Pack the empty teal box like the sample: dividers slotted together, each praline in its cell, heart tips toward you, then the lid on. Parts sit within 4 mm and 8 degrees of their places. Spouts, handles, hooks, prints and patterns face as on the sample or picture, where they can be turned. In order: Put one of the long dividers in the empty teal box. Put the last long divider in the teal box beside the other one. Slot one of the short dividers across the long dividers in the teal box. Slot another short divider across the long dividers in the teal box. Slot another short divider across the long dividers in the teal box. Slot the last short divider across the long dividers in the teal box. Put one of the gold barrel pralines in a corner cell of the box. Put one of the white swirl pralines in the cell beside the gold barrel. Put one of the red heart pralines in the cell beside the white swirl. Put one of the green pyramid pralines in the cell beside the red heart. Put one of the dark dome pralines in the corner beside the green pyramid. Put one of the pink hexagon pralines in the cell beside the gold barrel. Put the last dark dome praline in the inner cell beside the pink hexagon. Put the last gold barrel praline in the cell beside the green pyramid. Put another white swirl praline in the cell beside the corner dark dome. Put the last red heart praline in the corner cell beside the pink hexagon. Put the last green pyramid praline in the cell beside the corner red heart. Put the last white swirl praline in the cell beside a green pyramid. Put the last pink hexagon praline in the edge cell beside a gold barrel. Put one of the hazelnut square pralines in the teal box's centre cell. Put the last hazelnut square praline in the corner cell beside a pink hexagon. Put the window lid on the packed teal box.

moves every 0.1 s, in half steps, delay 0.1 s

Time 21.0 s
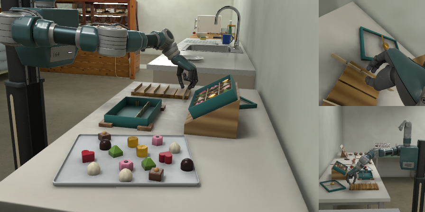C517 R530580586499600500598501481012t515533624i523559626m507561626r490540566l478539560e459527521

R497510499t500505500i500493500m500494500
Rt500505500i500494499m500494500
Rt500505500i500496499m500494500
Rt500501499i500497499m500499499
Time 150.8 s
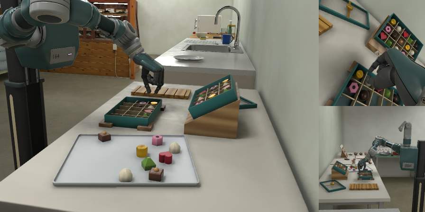C517 R494571530500600500599500486003t515534624i516560625m506544574r491540566l479539559e428498465

R470512517500466500500
R470516517500466500500
R474518515500470500500
R482524512500476500500
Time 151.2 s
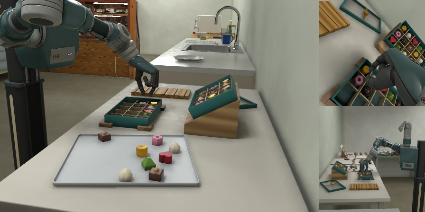C517 R489573532500600500600500508004t515533624i516561625m506544574r491540566l479539559e425500461

R487526509500484500500
R492518505
hold
hold
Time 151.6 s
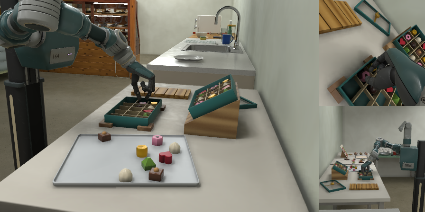C517 R486578533500600500598500520004t515533624i516561625m506544574r491540566l479539559e424503459

R499508503500498500500
R499516503
R499518503501500502500
R499512503
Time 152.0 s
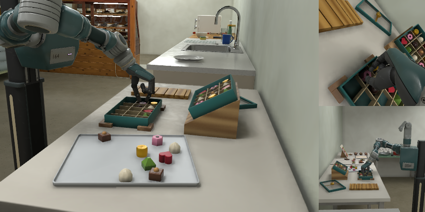C517 R486580533500600500598500521004t515533624i516561625m506544574r491540566l479539559e424504459

hold
Rt500499500
hold
hold
Ri500501501
